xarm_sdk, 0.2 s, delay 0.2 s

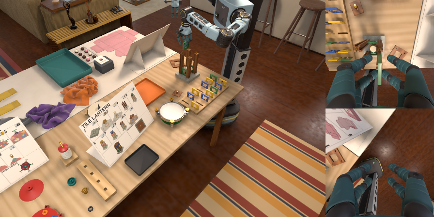R 379 -320 275, 1 0 -100, -31 -95 -1, 36, tips 19 -26 131, 19 26 131, -19 26 131, -19 -25 131. L 453 153 285, 0 0 -100, 49 -87 0, 30, tips 19 23 131, 19 -23 131, -19 -9 127, -19 10 127. Base. Camera 979 1539 1157, -17 -67 -72, -97 26 -1
right.set_servo_cartesian([379.0, -320.0, 274.7, -179.7, -0.3, -17.8])
right.set_gripper_position(274)
right.move_thumb(18.6, -26.0, 131.2)
right.move_index(18.6, 26.2, 131.3)
right.move_middle(-18.6, 25.9, 131.1)
right.move_ring(-18.6, -25.5, 130.8)
left.set_servo_cartesian([452.6, 152.9, 285.1, 179.9, -0.1, 29.0])
left.set_gripper_position(231)
left.move_thumb(18.6, 23.3, 131.4)
left.move_index(18.6, -23.3, 130.9)
left.move_middle(-18.6, -9.0, 127.4)
left.move_ring(-18.6, 9.6, 127.3)
base.move(0.0, 0.0, 0.0)

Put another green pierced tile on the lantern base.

right.set_servo_cartesian([379.1, -320.1, 274.6, -179.7, -0.3, -17.8])
right.set_gripper_position(276)
right.move_thumb(18.6, -26.4, 131.0)
right.move_index(18.6, 26.5, 130.8)
right.move_middle(-18.6, 25.2, 130.9)
right.move_ring(-18.6, -25.7, 130.8)
left.set_servo_cartesian([451.4, 154.2, 274.0, 179.9, -0.1, 29.1])
left.set_gripper_position(234)
left.move_thumb(18.6, 24.0, 131.3)
left.move_index(18.6, -22.8, 131.0)
left.move_middle(-18.6, 5.7, 119.1)
left.move_ring(-18.6, -5.2, 119.0)
